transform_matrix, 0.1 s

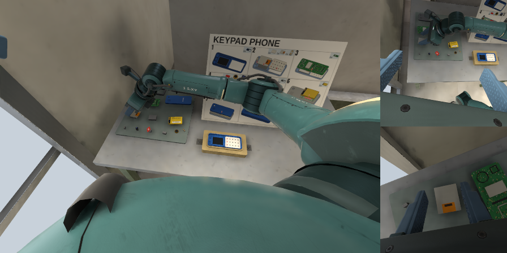R 584 -11 49, 41 46 -79, 74 -67 0, 47. L 350 115 419, 50 -54 -68, -71 -70 3, 110. Base. Head -25 52. Camera 97 -32 487, 56 -26 -79, -42 -91 0
right matrix: 0.530 0.744 0.407 0.584 0.586 -0.668 0.458 -0.011 0.613 -0.004 -0.790 0.049; gripper: 0.047
left matrix: 0.492 -0.711 0.503 0.350 -0.469 -0.703 -0.535 0.115 0.734 0.027 -0.679 0.419; gripper: 0.110
base: 0.000 0.000 0.000
head: -0.436 0.908

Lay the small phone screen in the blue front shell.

right matrix: 0.530 0.744 0.407 0.585 0.586 -0.668 0.458 -0.011 0.613 -0.004 -0.790 0.042
